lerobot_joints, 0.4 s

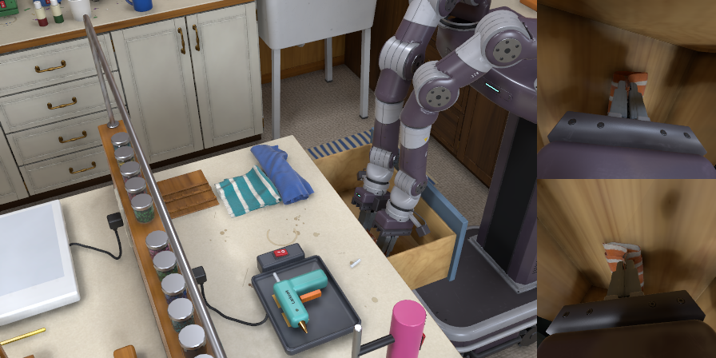R joints -24 84 41 54 -10 -25 -59, 415 -10 607, 35 24 -90, -93 -1 -37, 4. L joints -26 85 36 61 39 -24 -102, 412 83 607, 36 11 -93, 93 1 36, 7. Torso joints 762. Base. Camera 1036 990 1780, -25 -72 -64, -93 37 -4
{"right_j1.pos": -24.2, "right_j2.pos": 84.3, "right_j3.pos": 41.3, "right_j4.pos": 54.3, "right_j5.pos": -10.5, "right_j6.pos": -25.5, "right_j7.pos": -58.7, "right_grip.pos": 5, "left_j1.pos": -25.6, "left_j2.pos": 85.4, "left_j3.pos": 35.6, "left_j4.pos": 61.4, "left_j5.pos": 39.1, "left_j6.pos": -23.9, "left_j7.pos": -101.5, "left_grip.pos": 8, "t1.pos": 761.8, "forward.pos": 0.0, "left.pos": 0.0, "turn_left.pos": 0.0}

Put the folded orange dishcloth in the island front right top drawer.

{"right_j1.pos": -24.7, "right_j2.pos": 85.8, "right_j3.pos": 40.5, "right_j4.pos": 54.4, "right_j5.pos": -13.6, "right_j6.pos": -23.9, "right_j7.pos": -54.7, "right_grip.pos": 2, "left_j1.pos": -25.9, "left_j2.pos": 86.7, "left_j3.pos": 35.0, "left_j4.pos": 61.3, "left_j5.pos": 39.6, "left_j6.pos": -21.5, "left_j7.pos": -101.9, "left_grip.pos": 8, "t1.pos": 761.8, "forward.pos": 0.0, "left.pos": 0.0, "turn_left.pos": 0.0}
